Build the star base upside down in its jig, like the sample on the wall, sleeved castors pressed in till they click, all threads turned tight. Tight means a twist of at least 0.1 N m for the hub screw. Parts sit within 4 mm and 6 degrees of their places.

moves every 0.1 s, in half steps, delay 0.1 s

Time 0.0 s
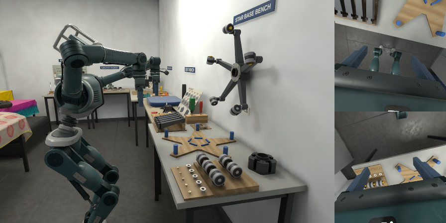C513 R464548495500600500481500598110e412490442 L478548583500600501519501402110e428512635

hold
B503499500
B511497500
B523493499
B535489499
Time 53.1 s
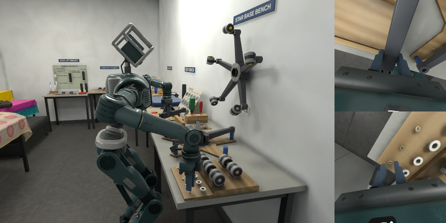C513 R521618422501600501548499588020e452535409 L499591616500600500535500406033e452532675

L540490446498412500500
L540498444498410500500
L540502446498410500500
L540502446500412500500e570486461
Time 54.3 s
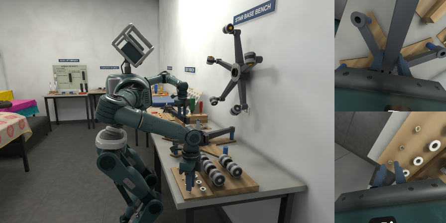C513 R521618422501600501548499588020e452535409 L525590582499600500575500566033e494524650

L540500446500410500500e538490446
L538500446500412500500
L540500448500412500500
L538500448500412500500
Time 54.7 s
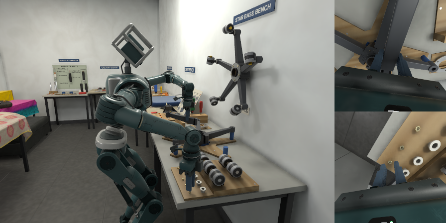C513 R521618422501600501548499588020e452535409 L533590571499600500519500598033e502523639

L540500446500412500500
L540500446500412500500
L540500448500410500500
L538500448500410500500
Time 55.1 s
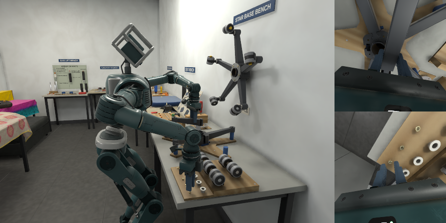C513 R521618422501600501548499588020e452535409 L542590559499600500455500589033e508522626

L538500448500412500500
L540500446500412500500
L540502446500412500500
L540502448500412500500
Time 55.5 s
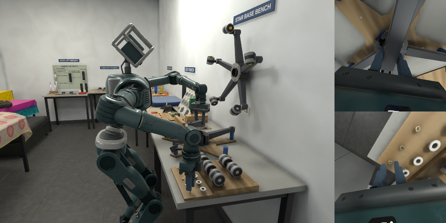C513 R521618422501600501548499588020e452535409 L550590548499600500410499543033e512523612

L538500448498412500500
L540500448498412500500
L537510450500414500500
L535520453500422500500
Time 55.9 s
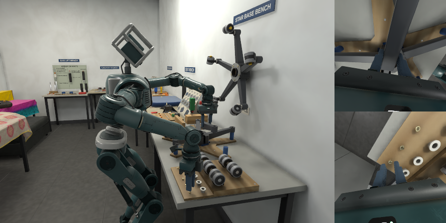C513 R521618422501600501548499588020e452535409 L559591537499600500402499480033e513525597

L522534469500448500500
L510538488500478498500
L502526498
hold
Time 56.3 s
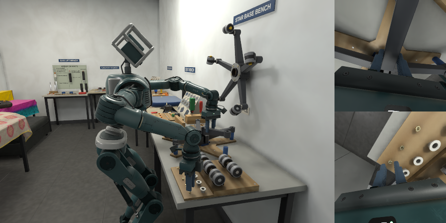C513 R521618422501600501548499588020e452535409 L563598531500600500413500450033e513530586

L500500500500500500500
hold
hold
L497502506498500500500
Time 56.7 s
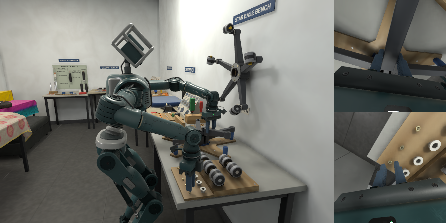C513 R521618422501600501548499588020e452535409 L563598531500600500413500450033e513531585

L496504511496502499500
L498504510
L499506504
L498510500
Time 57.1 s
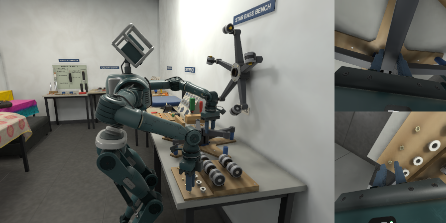C513 R521618422501600501548499588020e452535409 L562599533500600499413500451033e513531589

L500512500
L500508500
hold
hold
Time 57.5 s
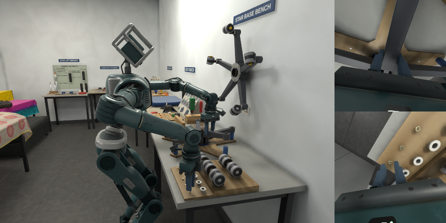C513 R521618422501600501548499588020e452535409 L562601533500600499413500451033e514532589

hold
L500512498
L500524498
L500536500
L500540500
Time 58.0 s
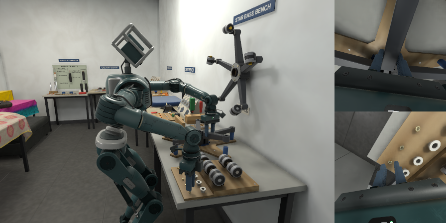C513 R521618422501600501548499588020e452535409 L562605533500600499413500451033e514534588

L500536500
L500528500
L500514500
L500506500500500500511
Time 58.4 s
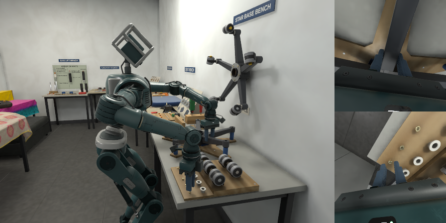C513 R521618422501600501548499588020e452535409 L562612533500600499413500451033e513538587

hold
hold
hold
L500496500
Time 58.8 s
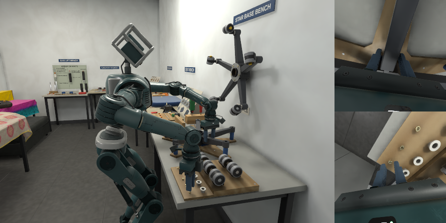C513 R521618422501600501548499588020e452535409 L562612533500600499413500451044e513539587

L500480500
L499458504500502500500
L495434515500514500500
L491424531500532500497e502444545
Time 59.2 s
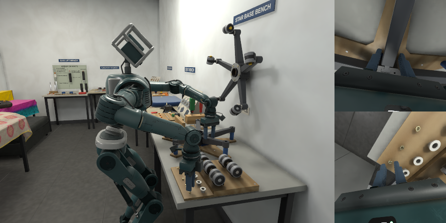C513 R521618422501600501548499588020e452535409 L562606534500600499412500453044e514536588

L480446555500556500500e500448571
L473476574500576500500e496466591
L469496582500584500500e494486594
L471496582502586500500
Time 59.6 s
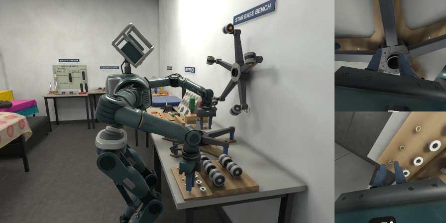C513 R521618422501600501548499588020e452535409 L557597548500600499400500503041e513525607

L469498582502586500500
L469498584500588500500
L471498584500586500500
L471498584502586498500
